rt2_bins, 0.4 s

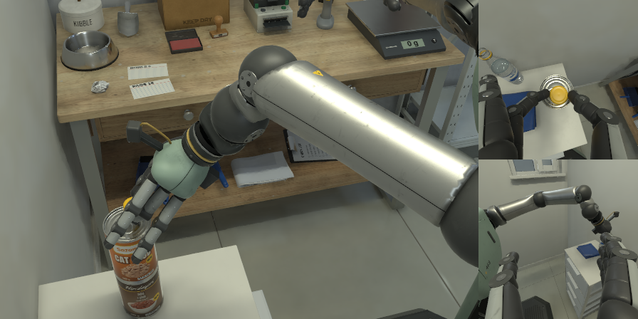R 344 -241 457, 34 92 -20, 94 -34 0, 126, tips 0 -75 145, 23 74 147, 0 74 147, -23 74 147. L 740 -58 264, 65 -19 -74, -30 -95 -2, 28, tips 0 25 145, 23 -95 135, 0 -21 146, -23 -94 137. Camera 730 506 846, -19 -71 -67, -97 25 1

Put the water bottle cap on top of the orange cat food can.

0 128 128 128 128 128 128 0 128 128 128 128 128 128 128 128 128 128 128 128 137 129 109 128 128 128 228 128 128 128 128 128 128 128 128 128 128 128 128
